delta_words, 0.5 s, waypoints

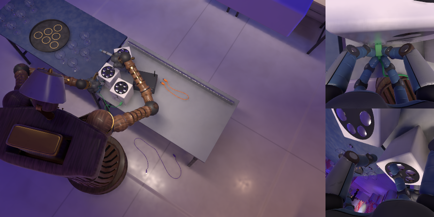R -299 1879 1112, -39 85 36, -51 13 -85, 35, tips 0 -22 178, 143 0 160, 17 33 182, -146 0 157. L -442 2050 977, 32 87 38, 92 -37 8, 12, tips 0 18 178, 19 -6 177, 0 -14 176, -12 1 175. Base. Camera 2877, 5 93 35, 100 -5 0

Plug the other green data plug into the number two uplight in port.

R right 105 up 2 near 19 tipnear 6 cw 1 tipright 5 close 12i503500498m484489497r500500499 L left 3 up 5 near 4 tipaway 0 open 23t500510501i511508502m500487503r486499504 B500500500
